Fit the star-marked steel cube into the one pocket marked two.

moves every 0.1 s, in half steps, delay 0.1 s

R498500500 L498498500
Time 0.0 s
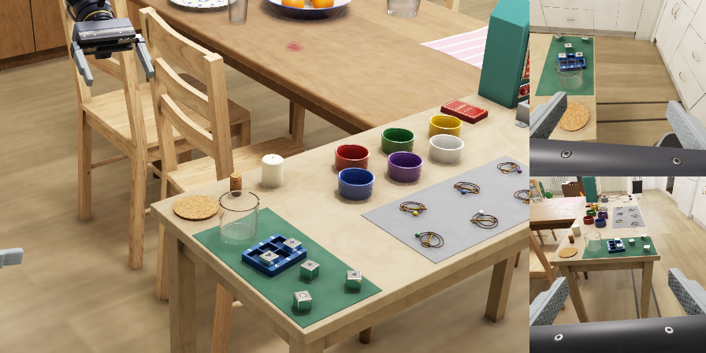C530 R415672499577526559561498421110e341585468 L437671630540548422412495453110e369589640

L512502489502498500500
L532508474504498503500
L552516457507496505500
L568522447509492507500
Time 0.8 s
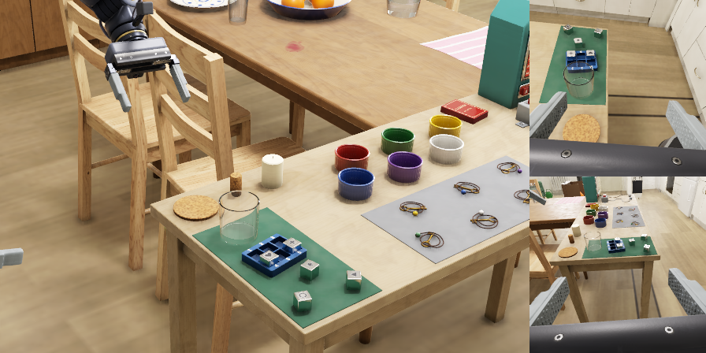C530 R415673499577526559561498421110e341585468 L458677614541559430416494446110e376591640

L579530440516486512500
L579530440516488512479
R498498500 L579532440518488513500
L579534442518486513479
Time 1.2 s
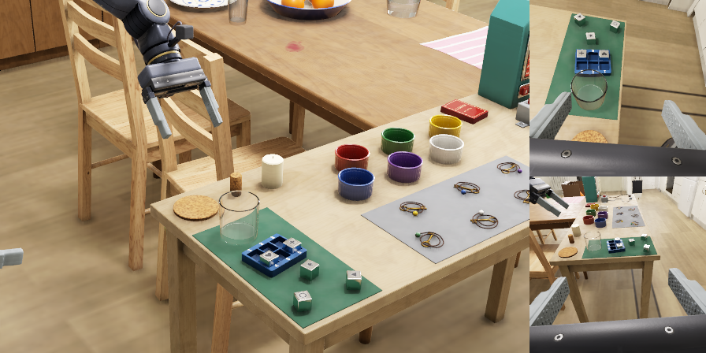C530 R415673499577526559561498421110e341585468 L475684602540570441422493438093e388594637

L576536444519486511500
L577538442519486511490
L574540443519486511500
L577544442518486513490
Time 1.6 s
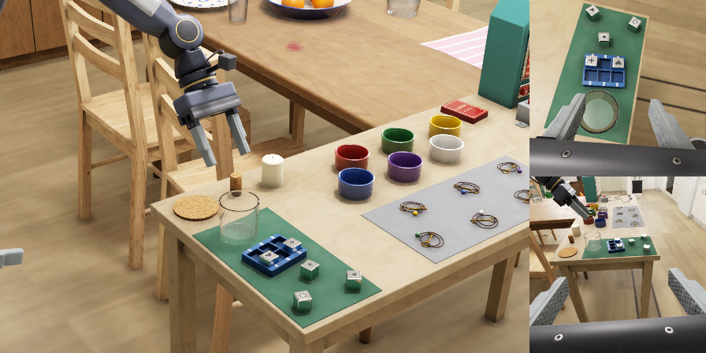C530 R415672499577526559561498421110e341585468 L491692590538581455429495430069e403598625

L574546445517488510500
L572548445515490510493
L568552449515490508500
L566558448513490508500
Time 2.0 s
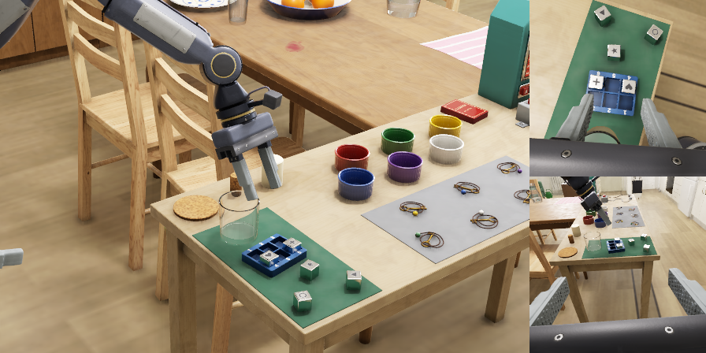C530 R415672498577526559561498421110e341585468 L507702578534588468435497424052e418608606

L561562454511492506500
L554564461507494505500
L541560467
L529554478
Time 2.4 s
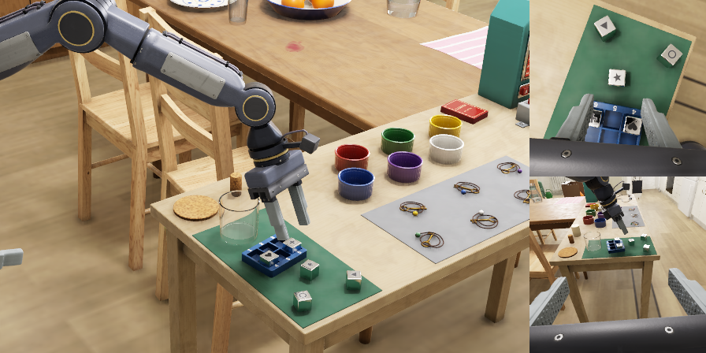C530 R415672498577526559561498421110e341585468 L520716568531592476439500421052e429626591

L520538487
L511524493
L504514499
L500504500
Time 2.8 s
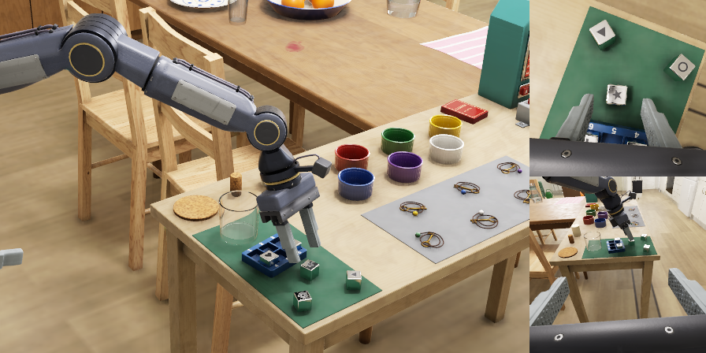C530 R415672498577526559561498421110e341585468 L524723565531592476439500421052e434638588

hold
hold
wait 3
L498496502
hold
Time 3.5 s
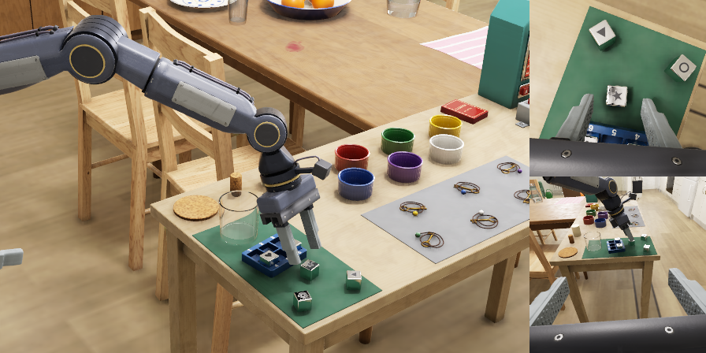C530 R415672498577526559561498421110e341585468 L524724565531592476439500421052e434639588

hold
hold
L504512499
L509524493500502500500
L509528493
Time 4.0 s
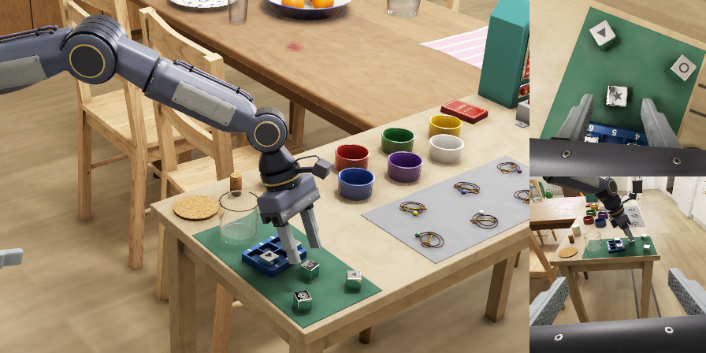C530 R415672498577526559561498421110e341585468 L524724565531592476439500421052e434640588

L507520495
L502510498
L500502500
hold
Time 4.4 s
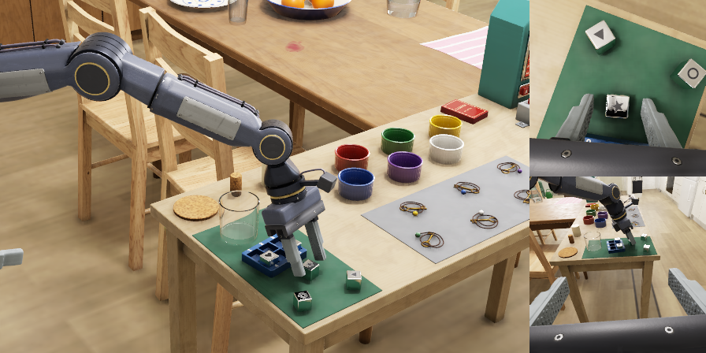C530 R415672498577526559561498421110e341585468 L526729563531592476438500421052e435646587

L498498500500500500460
L498498500500500500460
L498498502500500500460
hold
L498498502500500498460
L498498500500500498466
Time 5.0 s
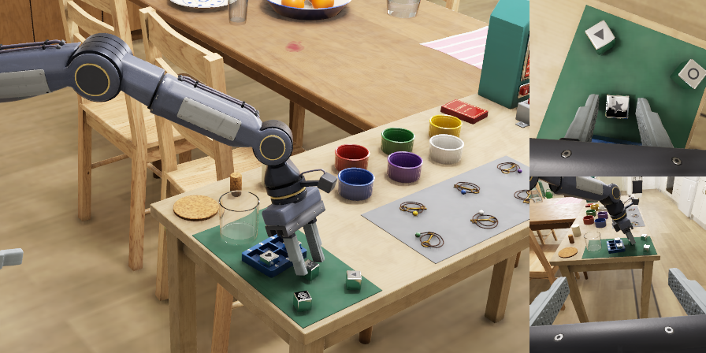C530 R415672498577526559561498421110e341585468 L526729563531592476438500421034e435646587

hold
hold
L498488502
L498470502
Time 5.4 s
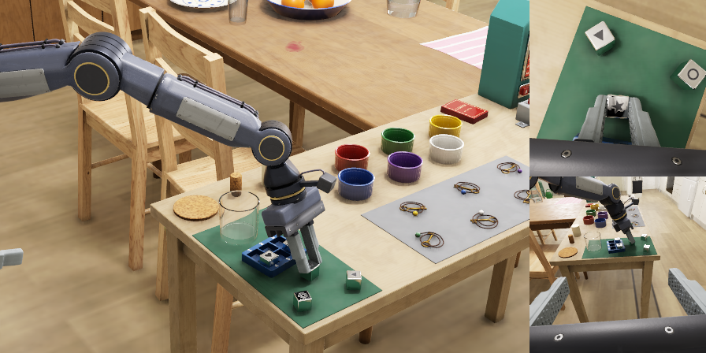C530 R415672498577526559561498421110e341585468 L526729563532592476438501421024e435646587

L493448507500502500500
L482430514500506500500
L466432528500508500500
L443452545500510502500
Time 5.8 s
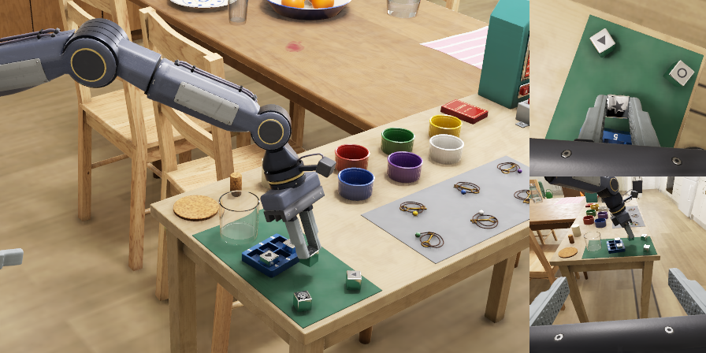C530 R415672498577526559561498421110e341585468 L525720565531592475437501422024e434638588

L434486554500510502500
L439508550500508500500
L452522538500506500500
L466526528500504502500
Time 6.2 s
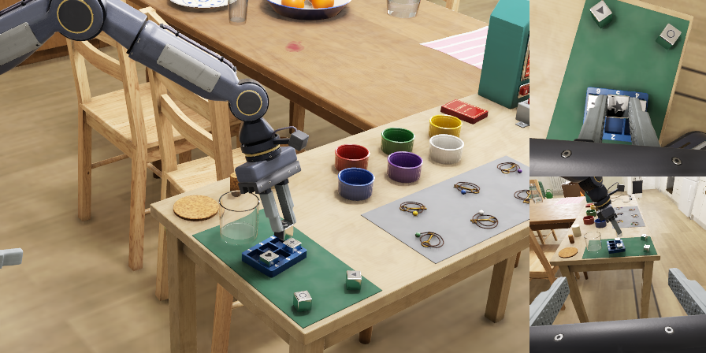C530 R415672499577526559561498421110e341585468 L513715574530592473432500427024e428622596

L477524519
L486518510500502500500
L493510505
hold
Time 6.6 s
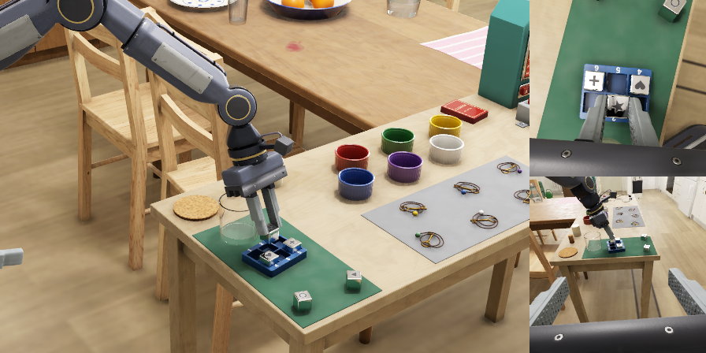C530 R415672499576526559561498421110e341585468 L508720578528592472430500428024e427621600

L498500500
L498498500
hold
L498500502
L498506502
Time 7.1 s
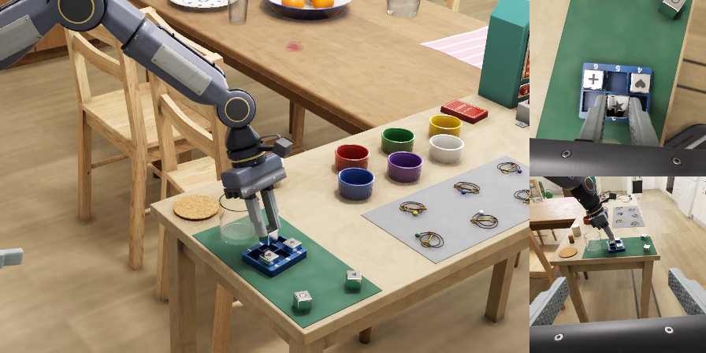C530 R415672498577526559561498421110e341585468 L508721578528592473430500428024e427621600

L500510502
L500510502500498500500
L500508502
L498508502
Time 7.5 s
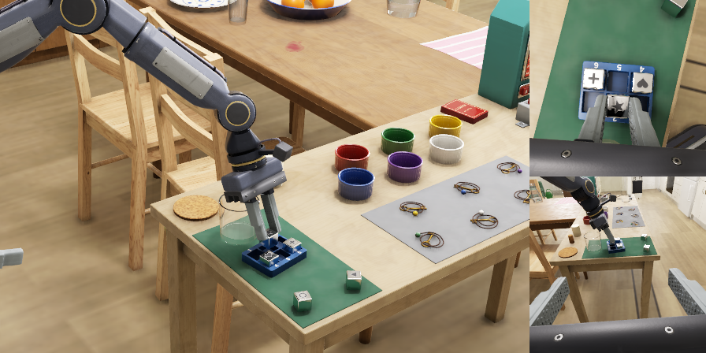C530 R415672498577526559561498421110e341585468 L508723579528592473431500428024e428622600

L498510502
L498510502
L498510502
L498510500
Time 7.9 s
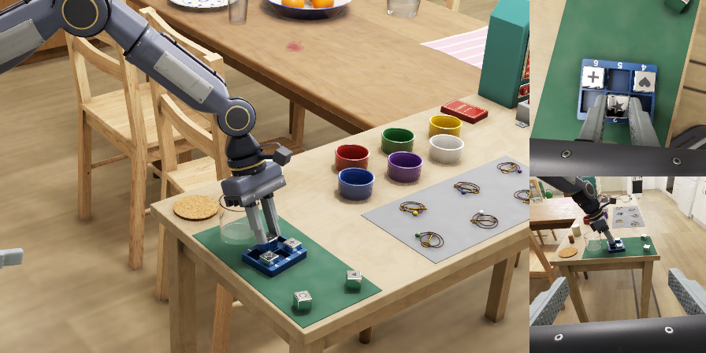C530 R415672498577526559561498421110e341585468 L508725579528592473431500428024e429624600

L498510500
L498508500
L498508500
L498508500
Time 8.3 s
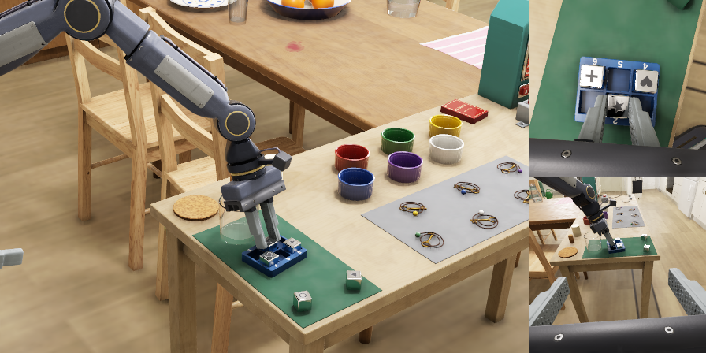C530 R415672498577526559561498421110e341585468 L508728579529592473431500428024e429625600

L498508502
L498498502
hold
hold
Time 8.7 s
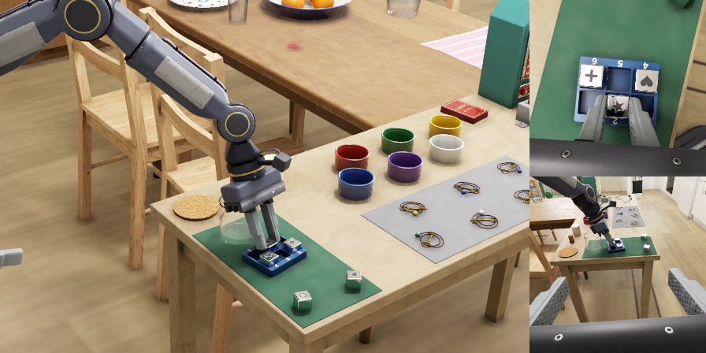C530 R415673498577526559561498421110e341585468 L508728579528592473431500428024e430626600

L498498500
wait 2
L500498500500500500512
hold
L498498502
hold
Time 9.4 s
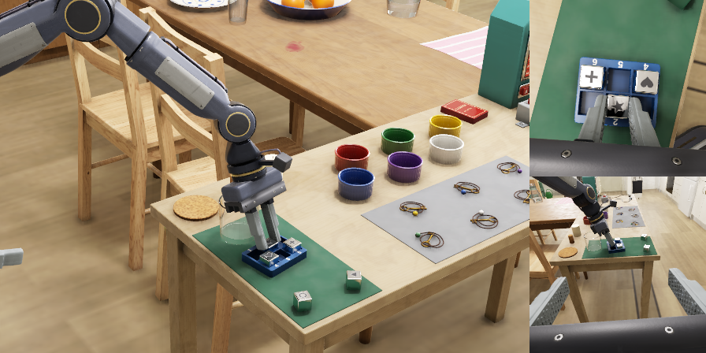C530 R415672498577526559561498421110e341585468 L508728579528592473431500428024e430626600

hold
hold
L498494500
L498482502
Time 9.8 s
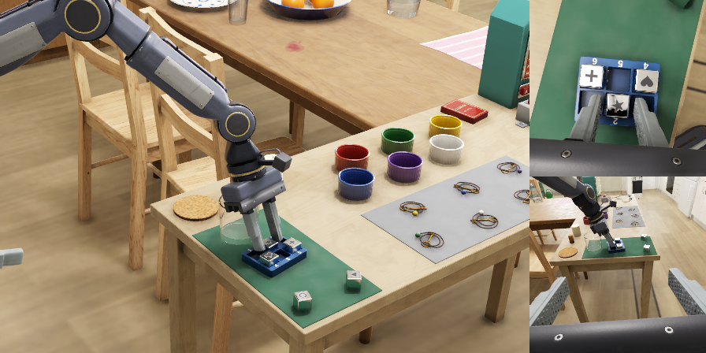C530 R415672498577526559561498421110e341585468 L508728579528592473431500428036e430625600

L495466505
L489450509
L482438514498500498540
L475426523497500495540
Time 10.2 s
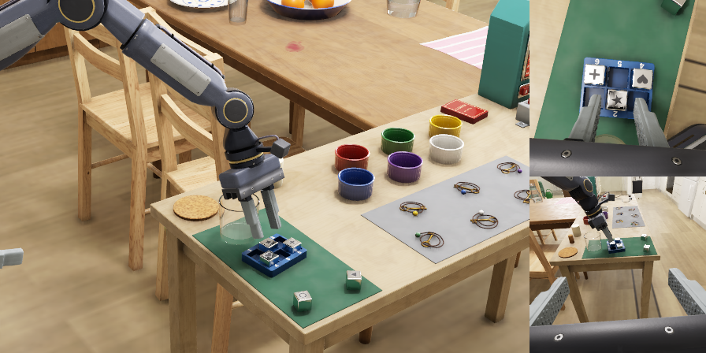C530 R415672498577526559561498421110e341585468 L507720580529592473431500428036e427621600

L470426528495500495540
L470432530495500495540
L470442530495500495540
L472454527496500497540
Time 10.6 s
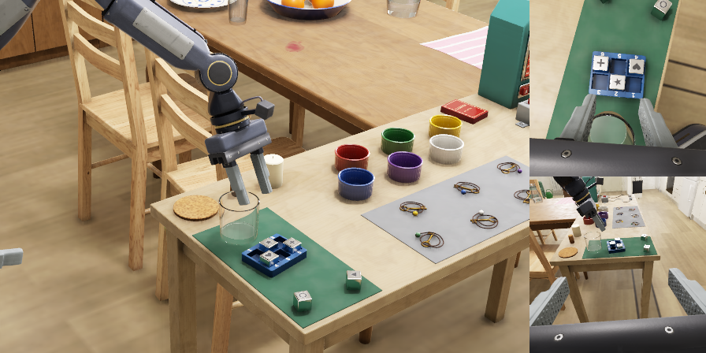C530 R415672499576526559561498421110e341585468 L501706585532590470431500428054e419609606

L479468519496500499540
L488486511498500500535
L495496503
hold
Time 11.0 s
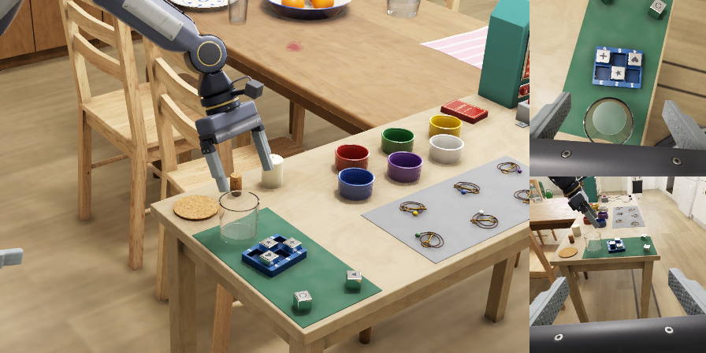C530 R415672499577526559561498421110e341585468 L497700589533589468431500428109e414603611

hold
hold
hold
hold
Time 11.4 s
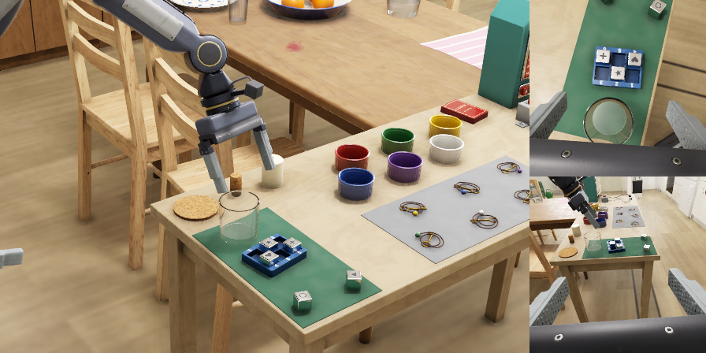C530 R415672499577526559561498421110e341585468 L498700589533589468431500428110e414603611

hold
hold
hold
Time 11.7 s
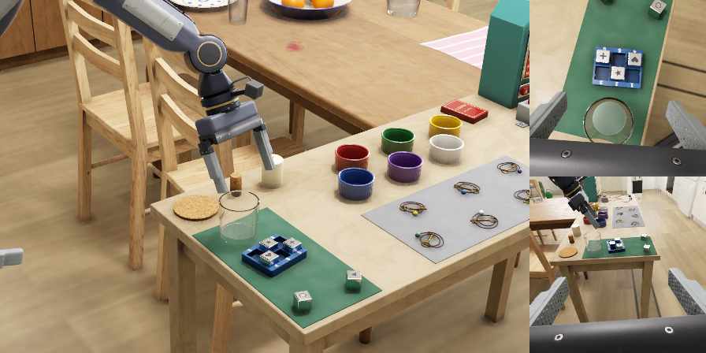C530 R415672499577526559561498421110e341585468 L498700589533589468431500428110e414603611

hold
hold
hold
hold
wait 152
done
